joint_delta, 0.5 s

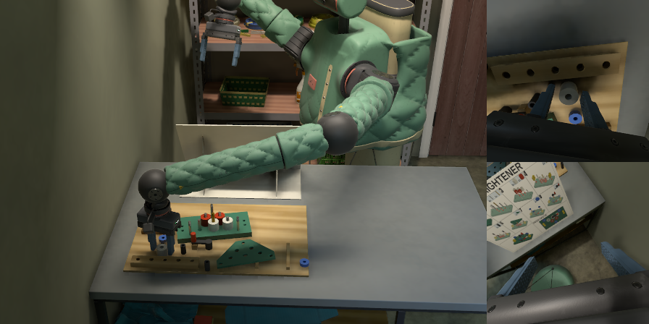R joints 139 41 -102 128 -67 67 -135, 549 -21 329, 33 27 -90, 64 -77 0, 110. L joints 109 43 -122 67 110 -78 59, 958 475 32, 0 0 -100, 65 -76 0, 45. Torso joints 445. Base. Camera 1322 1781 1140, -36 -77 -53, -90 44 -2

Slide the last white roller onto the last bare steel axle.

L501501501502500499501482 B500500500
